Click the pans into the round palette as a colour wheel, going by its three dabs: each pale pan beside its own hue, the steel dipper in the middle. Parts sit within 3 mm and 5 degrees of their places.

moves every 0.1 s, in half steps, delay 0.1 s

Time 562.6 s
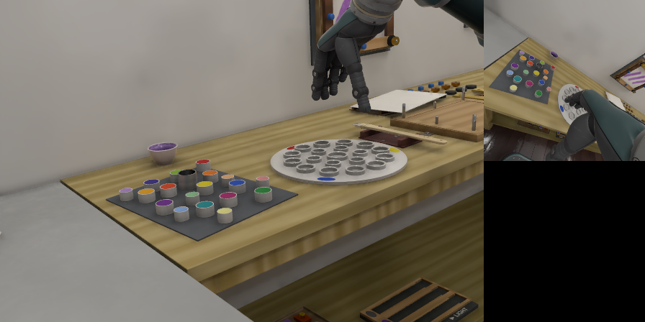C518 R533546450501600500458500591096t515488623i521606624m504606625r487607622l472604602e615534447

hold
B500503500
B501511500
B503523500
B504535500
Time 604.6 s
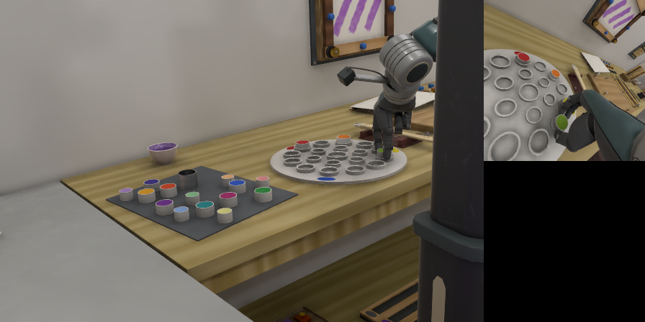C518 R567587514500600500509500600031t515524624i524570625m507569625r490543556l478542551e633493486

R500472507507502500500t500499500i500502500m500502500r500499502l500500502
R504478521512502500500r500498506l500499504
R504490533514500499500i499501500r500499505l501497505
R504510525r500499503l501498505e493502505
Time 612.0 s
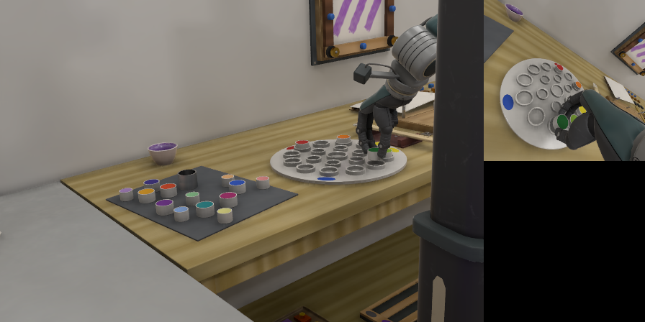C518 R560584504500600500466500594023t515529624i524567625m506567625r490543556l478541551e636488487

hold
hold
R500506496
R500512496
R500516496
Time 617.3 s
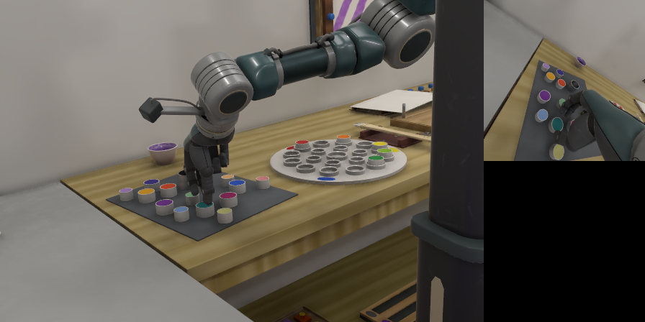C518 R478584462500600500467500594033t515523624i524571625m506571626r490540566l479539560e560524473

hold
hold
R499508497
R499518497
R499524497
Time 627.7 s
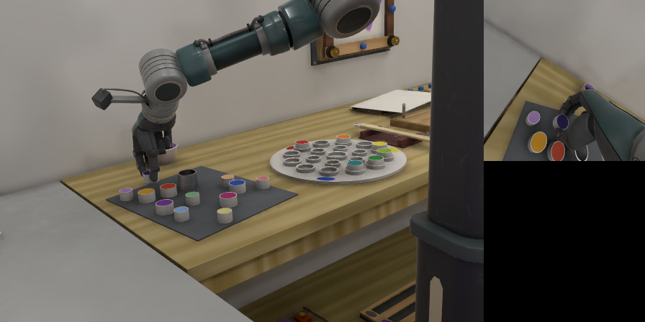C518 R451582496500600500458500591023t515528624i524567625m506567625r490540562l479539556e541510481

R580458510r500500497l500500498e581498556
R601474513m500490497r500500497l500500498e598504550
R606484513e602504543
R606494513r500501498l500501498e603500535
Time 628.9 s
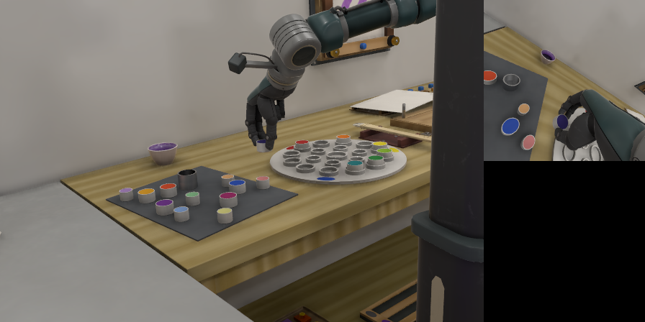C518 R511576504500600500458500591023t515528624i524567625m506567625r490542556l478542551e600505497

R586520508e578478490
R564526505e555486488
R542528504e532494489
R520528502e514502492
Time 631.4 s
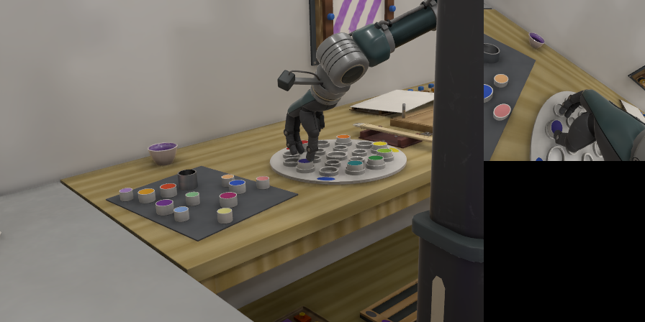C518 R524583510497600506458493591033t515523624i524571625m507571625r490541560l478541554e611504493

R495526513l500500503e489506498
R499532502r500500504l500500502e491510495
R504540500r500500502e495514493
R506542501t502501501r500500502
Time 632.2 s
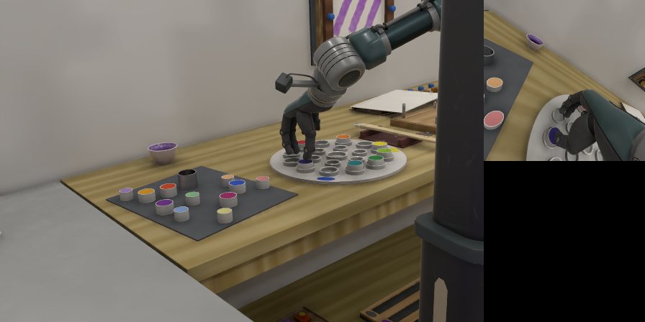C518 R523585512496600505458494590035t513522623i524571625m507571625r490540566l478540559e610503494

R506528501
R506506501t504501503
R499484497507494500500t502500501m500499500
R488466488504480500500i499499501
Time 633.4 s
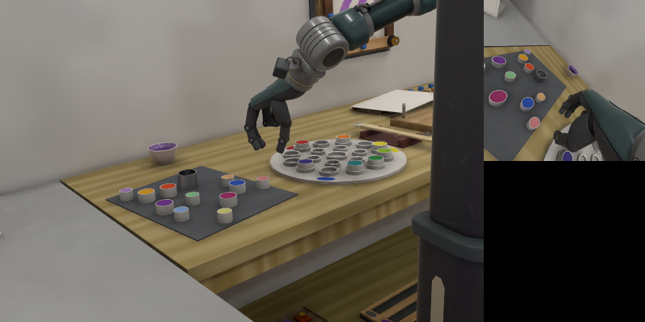C518 R505576497498600503416497555033t515523624i524570625m506571625r490540566l479539559e601497502

R445508452498456496500e443486522
R445512456499458497500e434484522
R452520460499462497500
R463528469497468498500
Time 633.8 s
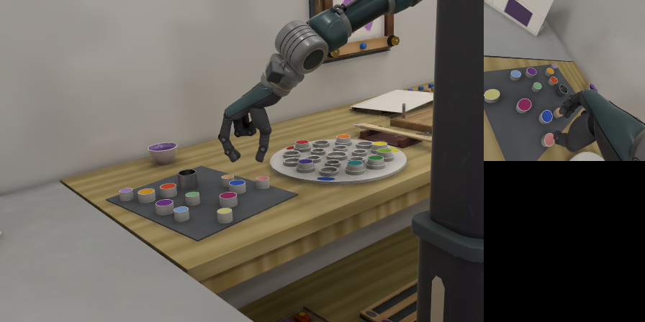C518 R494579489499600501404499528033t515523624i524570625m506571625r490540566l479539559e588495506

R477528480498476499500
R490524489
R497516494
R499510497
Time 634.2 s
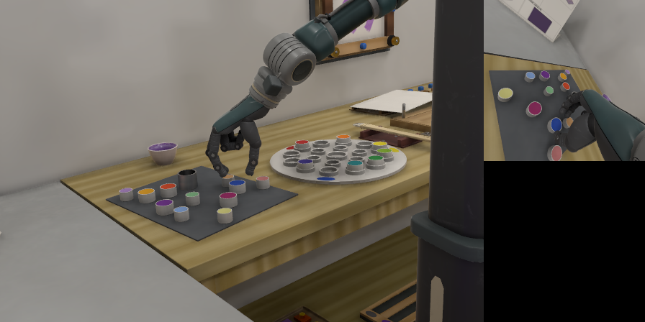C518 R491584486500600500402500518033t515523624i524570625m506571625r490540566l479539559e584496505

hold
hold
hold
R499508497
R501518498
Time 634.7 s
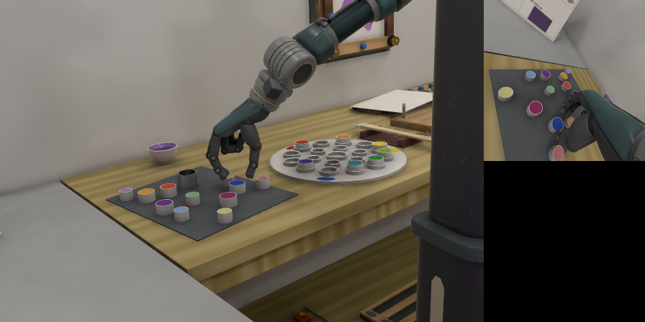C518 R491584486500600500402500518033t515523624i524570625m506571625r490540566l479539559e583496505

R501524498
R498522499t500503500i500498500m500497500
R499516497t500505500i500496500m500495500
R499510497i500496500m500495500
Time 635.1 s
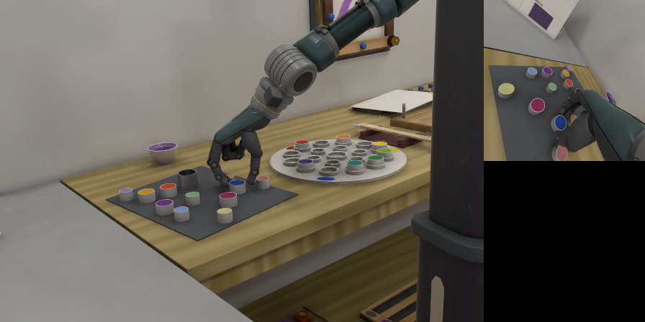C518 R491589486500600500402500518031t515524624i524570625m506569625r490540566l479539559e583499504

Rt500504500i500496500m500496500
R501498498t500504499i499499500m500498499
R501488498t501512497i499496499m500494498r500501498l500500498
R501474498t501520494i498492498m499491496r500500497
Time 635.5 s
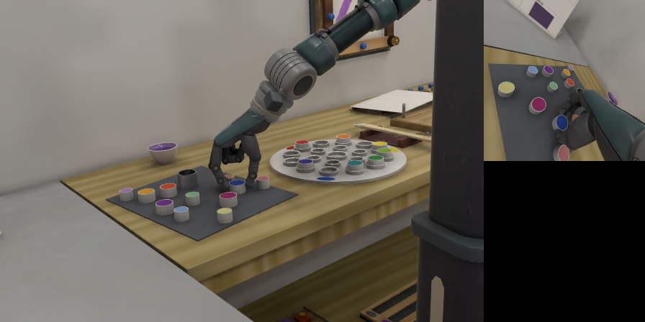C518 R492589486500600500402500518026t515526625i524567625m507567626r490540566l479539559e583498504

R506456501500508500500t501521494i499491497m499490496l501500497
R520444505500516500500t501521494i499489497m499488496r500500497e531476514
R551446511498522499500r500500497l501501498
R578456520500522500500m500489496l500500498
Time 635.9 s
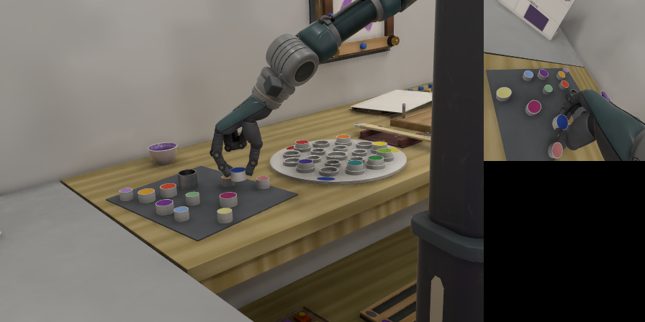C518 R494580487500600500403500525023t515528624i524566625m506566625r491540562l479539556e590494506

R599472528500522500500r500500497l500500498
R606486529500522500500e602478483
R606498529500522500500r499500497l500501498e596476478
R602506527501522498500
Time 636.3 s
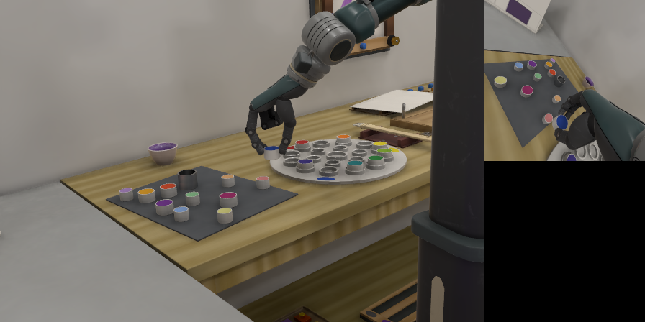C518 R514575493499600500408500540023t515528624i524566625m506566625r491540559l479539554e611490503

R594514525501522498500
R583522521498522499500r500501499l500501498
R562530517500520500500
R539532509500516500500
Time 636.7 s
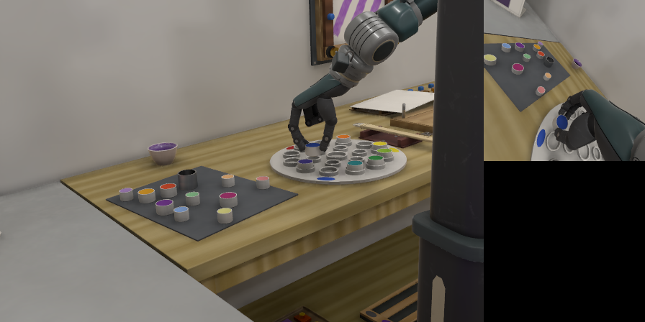C518 R533578498500600499415500553023t515528624i524566625m506566625r490541557l478541552e625489496

R517528503r500501499l500501499
R504520500501504498500
R498512499
R498506496r500502499
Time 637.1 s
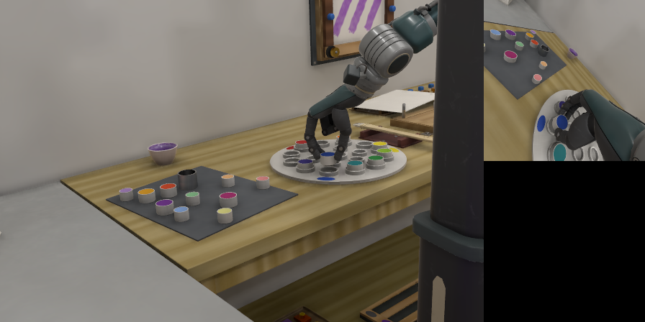C518 R536583499500600500419500558023t515528624i524566625m506566625r490542556l478542551e625491494

hold
hold
hold
R499506497
R499514497
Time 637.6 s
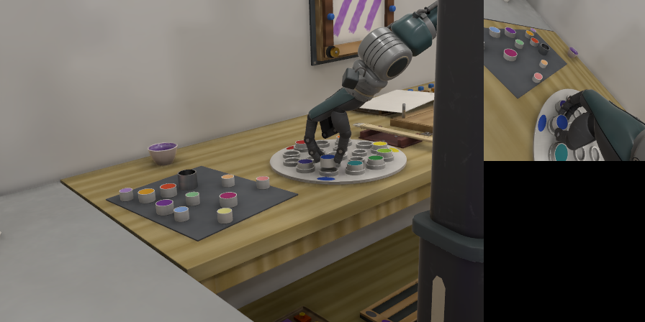C518 R536584499500600500419500558023t515528624i524566625m506566625r490543556l478542550e625492494

R499518497
R501516498t501516496i499493498m500492497
R499512497t500505499i500498499m500497499e496500502
R501510498500500500500t500500499i500501500m500501500
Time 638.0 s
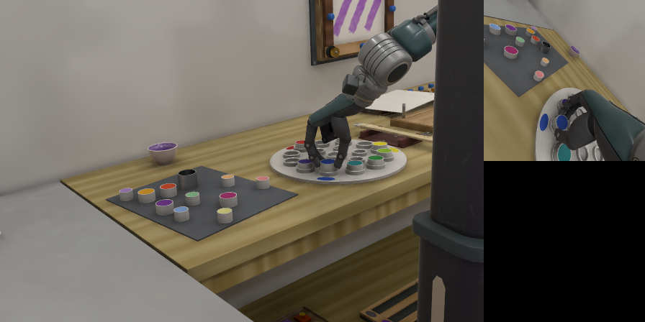C518 R536587499500600500419500558024t515527624i524566625m506566625r490543556l478542550e624493493

Rt500499500i500502500m500502500
Rt500499500i500502500m500503500
R499498497t500499500i500503500m500503501
R499494497t500497500i500504500m500505501
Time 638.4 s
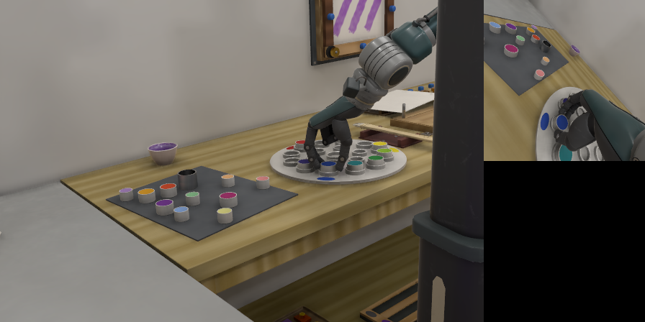C518 R536588499500600500419500558028t515525624i524568625m506568625r490543556l478542550e624493494

R496482500501500503500i500502500m500505501
R492474502504500505500i500501500m500503500r500498502l500499502
R481476512507500509500r500499504l500499503
R473490519507500511500r500498507l501498506
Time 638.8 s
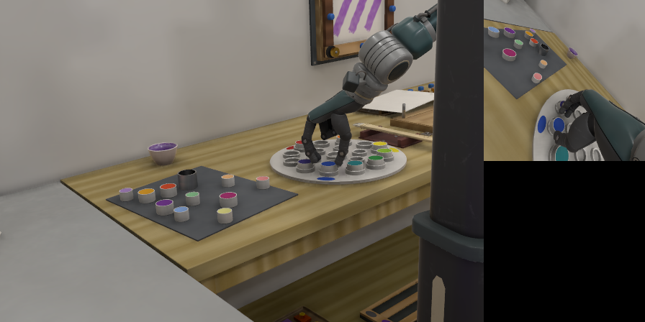C518 R535584500497600502419496558034t515522624i524571625m506572626r490542557l478541552e625492493

R478510517507500509500m500499500l501499503
R490524508
R499532502r500500502l501499503
R501542503t500502500i499501500r500500502l500499504
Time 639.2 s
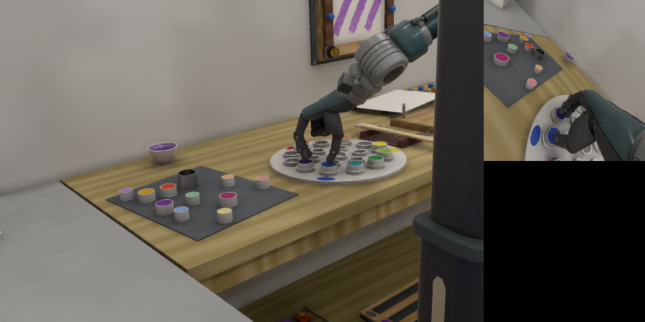C518 R531584503493600505419492558036t515520624i524571625m506571626r490541563l479540556e623494493

R502544504t500503501l500499503
Rr500500502
Rt501503502r500499501
Rt501504502
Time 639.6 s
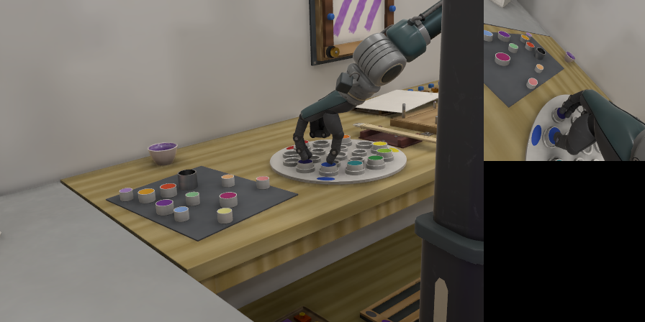C518 R531585503495600503418494557036t514520623i523572625m506571626r490541565l479539559e622493494

hold
R504530505
R504508505t501505501e513506489
R494486503t500501500i500501500r500500501l500500501e512498495
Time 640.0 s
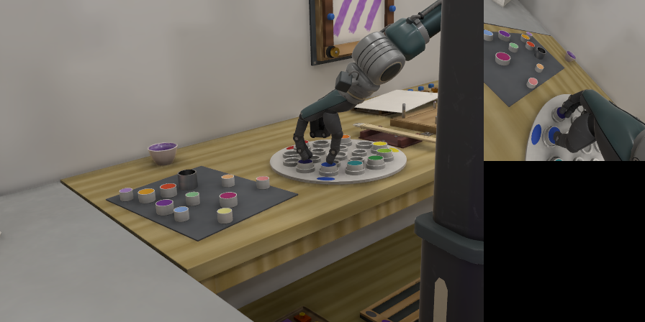C518 R532584503496600503418495558034t516522625i523572625m506571626r490540565l479539559e623493495

R478468499504502505500t499501500i500499501e501494503
R453458486501502503500
R424464479500504500500
R400474474501504498500
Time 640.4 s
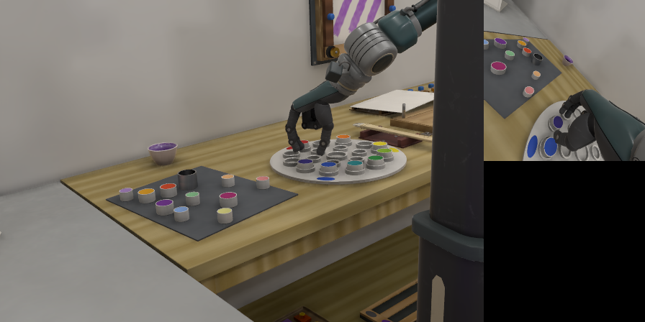C518 R523578502494600503420493559033t515523625i523571626m506571626r490540566l478539560e618493497

R386484473499504497500e401534523
R382492473e391532520
R380496472499502497500e384530513
R378498471499504497500e382530503
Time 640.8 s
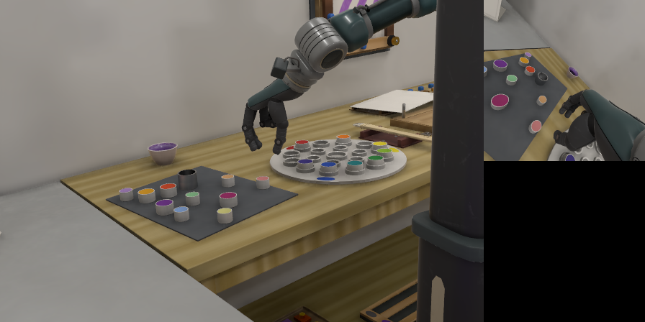C518 R500576497496600503421495561033t515523625i523571626m506571626r490540566l478539560e597500501

R378498471498504496500e380526495
R378500471e381522486
R380502472499502497500e380518479
R386508473498504499500e386514473
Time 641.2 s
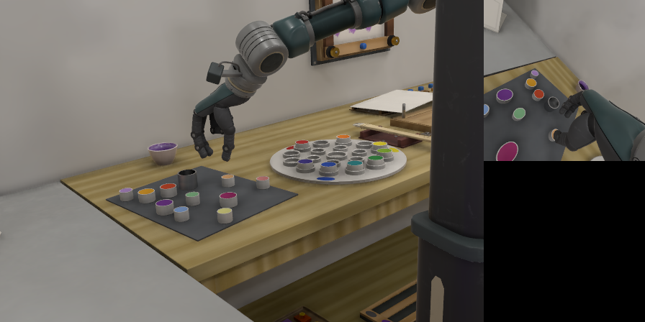C518 R476577492498600501422498563033t515523625i523571626m506571626r490540566l478539560e572505498

R399512475498504499500
R423518481498504499500
R451526488499502497500
R476530493
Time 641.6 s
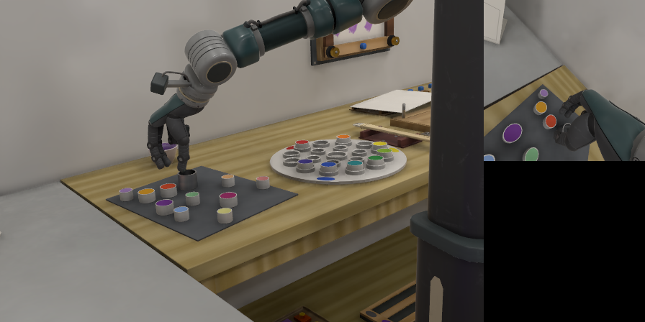C518 R460580488500600500424500565033t515523625i523571626m506571626r490540566l478539560e556507492

R490524497
R498516496
R501510498
hold
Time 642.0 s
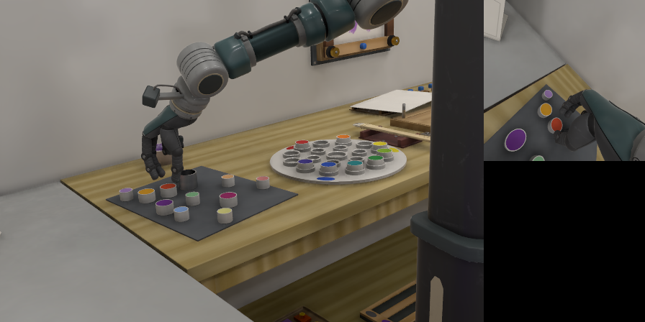C518 R459584488500600500424500564033t515523625i523571626m506571626r490540566l478539560e554509490

hold
hold
R501508498
R501518498
R501526498
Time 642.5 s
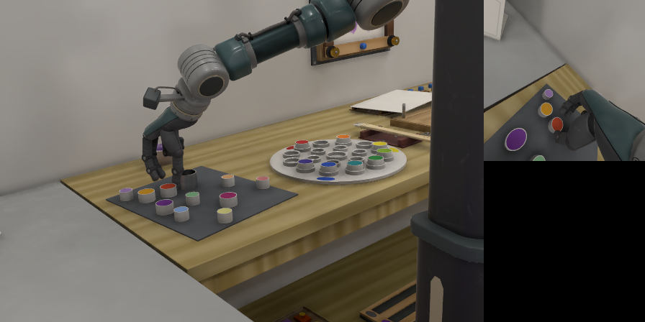C518 R459585488500600500424500564033t515523625i523571626m506571626r490540566l478539560e554510489

R501524498500502500500t500504500i500495500m500497500
R502518497t500506500i500493500m500494500
R499508497
Rt500504499i500496499m500499499
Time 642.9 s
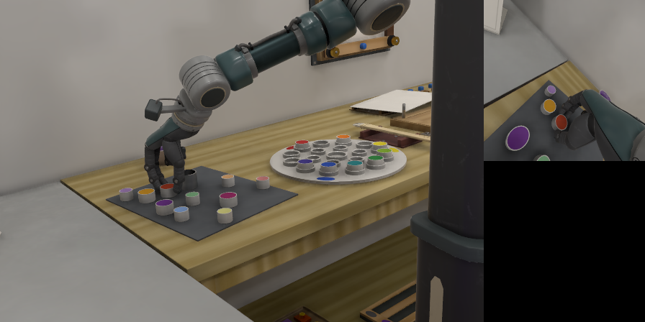C518 R459590488500600500424500565027t515526625i523568626m506568626r490540566l478539560e554511487

R499498497t501511497i500494498m500497498r500500498l501500498
R501488498t502519494i499491497m500494497r500500497e498490511
R501474498t502522493i498488496m500491497l501500497
R505456503500502500500r500500497l501500497
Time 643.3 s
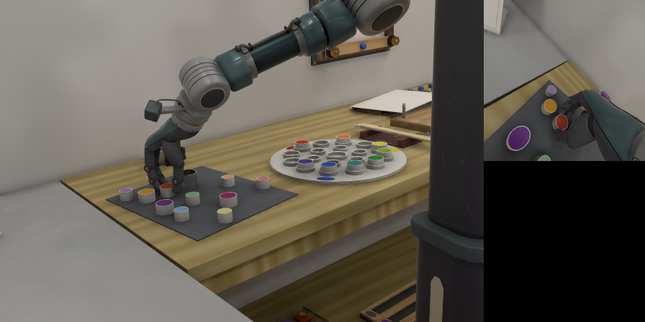C518 R459588488500600500424500565024t515528624i524567626m506567625r490540564l479539558e554510489

R517446507500506500500i498486496m500490497r500500497
R541446529500508500500t503518495i499488497m500492498l501500497
R566458546500510500500t502515496i499490497m500494498r500500497e564478542
R581474559500510500500t503517495i498489497m499493497l500500498e578476541
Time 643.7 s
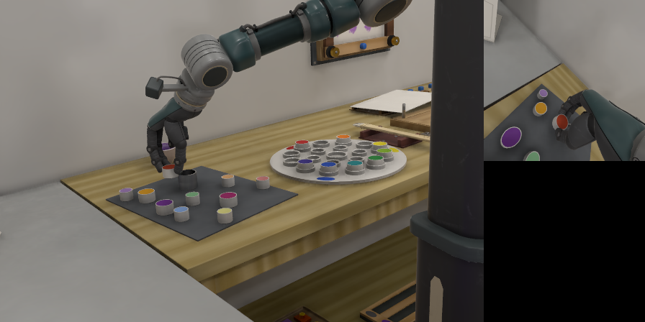C518 R464578492500600500427500568023t515528624i525566626m507566625r491540561l480539555e562506495

R585484561500510500500t502515496i498490498m499494498r500500497l500500498e581478536
R585492561500510500500i498490497l500501498e582482527
R585496561500510500500t502515496r499501498e582480522
R585498561500508500500l500501499
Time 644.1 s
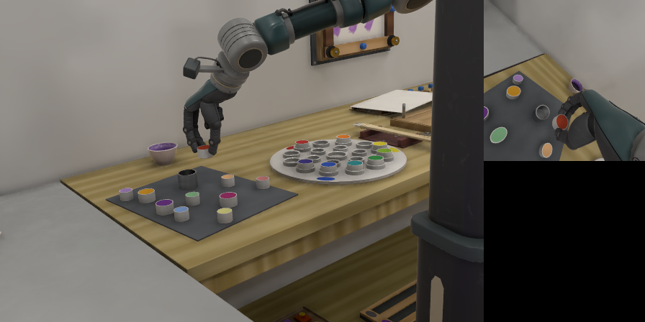C518 R481575504500600500432500573024t515528624i524567626m506566625r491540558l479539552e579502501

R585500561500508500500l500501499
R586500562501510498500
R586500562499510497500r500501499l500501499e572474507
R585500561500510500500e568470507
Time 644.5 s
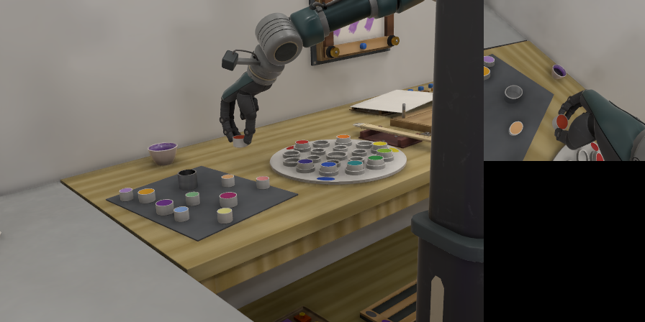C518 R496575516500600500436500577024t515528624i524567626m506566625r490540557l479541551e591500502

R585500561500510500500
R586502559500510500500r500502499l500501500
R585500561501508498500
R585504561501508498500e554472495
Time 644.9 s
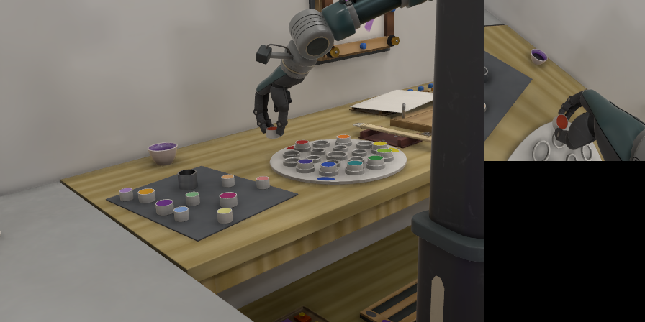C518 R516575530500600500442500581024t515528624i524567626m506566625r490542556l478542551e607493503

R583508560500510500500e550472494
R579514555500510500500e541478494
R571520549500510500500e530488492
R552524537500508500500
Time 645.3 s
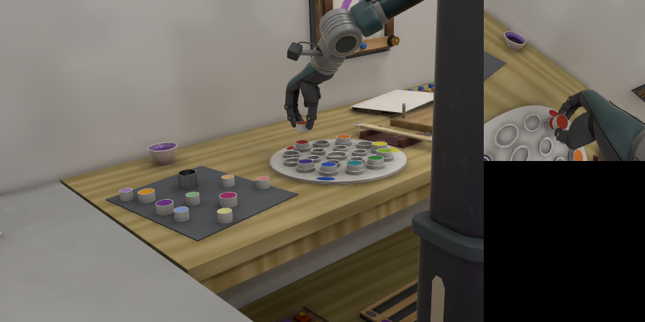C518 R533577542500600500447500585024t515528624i524567626m506566625r490543556l478542551e616488501

R534528525500506500500
R516526509
R504520500501502498500
R499510497
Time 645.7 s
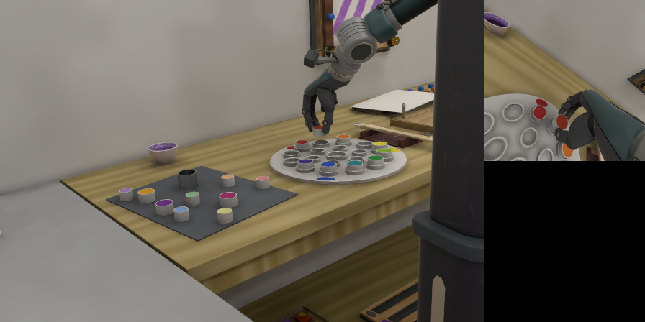C518 R539583546500600499450501587024t515528624i524567626m506566625r490543556l478542551e616490500

R498504496
R499502497
hold
hold
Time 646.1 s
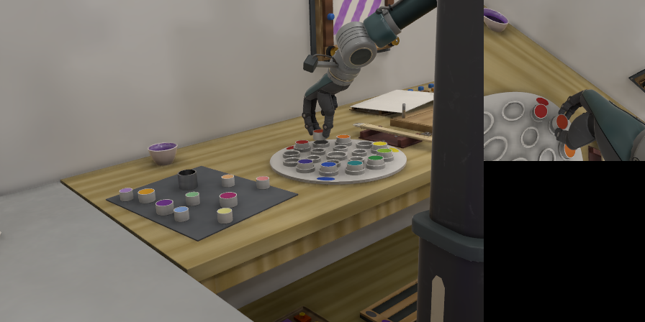C518 R539584546501600500451501587024t515528624i524567626m506566625r490543556l478542551e616491500

R499498497
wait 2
R502504497
R504512498t503515496i498489497
R502516497
R499514497t502512497i498492498m500496499
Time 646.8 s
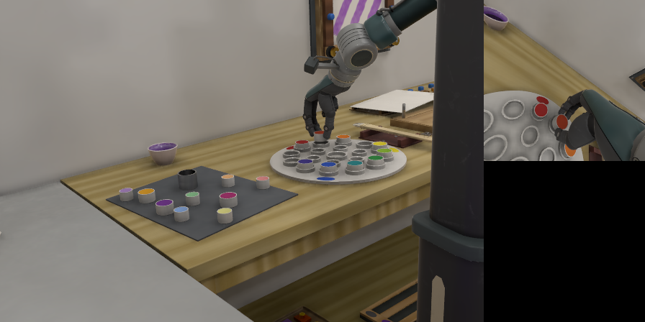C518 R540586546501600500451501587024t515528624i524567626m506566625r490543556l478542551e615492500

R499510497t500504499i500497499m500499499
R499508497t499500500i501500500m500501500
Rt499499500i500501500m500502500
R499500497t500499500i500502500m500502500
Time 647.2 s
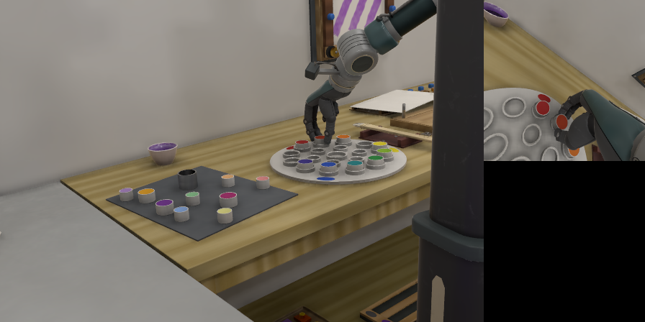C518 R540588546501600500451500587026t515526625i524567626m506567625r490543556l478542551e615493499

R499498497t500498500i500503500m500503501
R499492497t500496500i500504500m500505501
R497482501503500502500m500505501
R494472506507500504500m500503500r500499502l500499501
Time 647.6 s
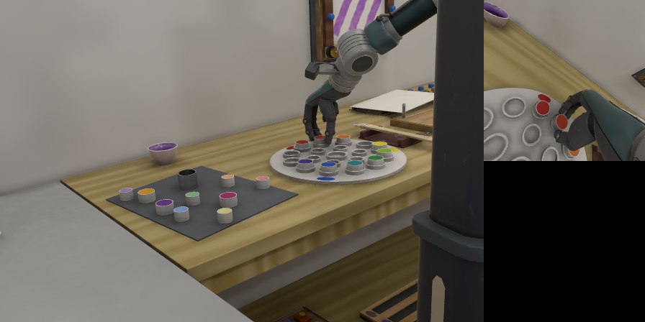C518 R540587546501600500451501587032t515523625i524571626m506571625r490543556l478542551e615492499

R489476519510500506500m500500499r500498504l500498504
R485488530512500507500i500499500m500499500r500499503l501497504
R486510524509500505500r500499506l501498505
R493524512r500499505l500500503e484514500
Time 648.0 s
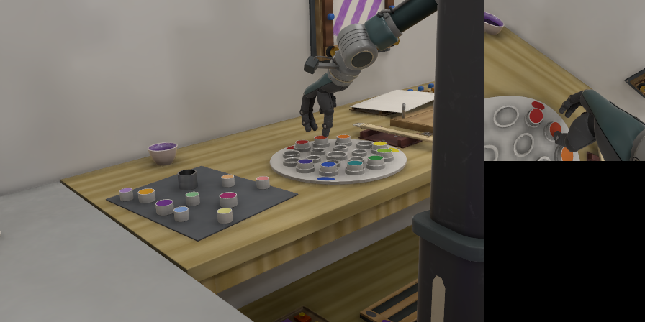C518 R537584551496600507451493587035t515522625i524572626m506572625r490541559l478539554e615494499

R502532501t500501500m501500500r500500504l500500503e485514498
R505542499t501503500r500500502e487520495
R507544500r500500502l500500502
Rt501504500
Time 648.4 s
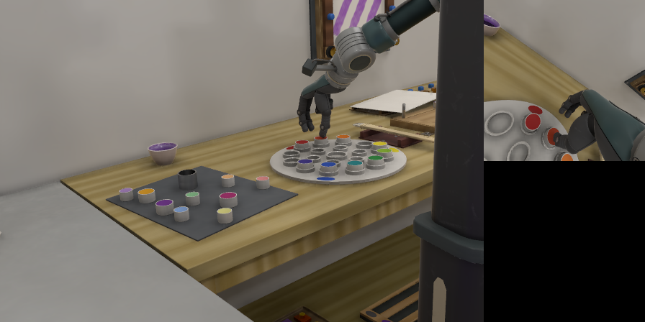C518 R537584552496600507451492587037t514520624i524571626m507572625r490541564l478539558e613493500

Rl501500501
Rt501504501
hold
R503528499
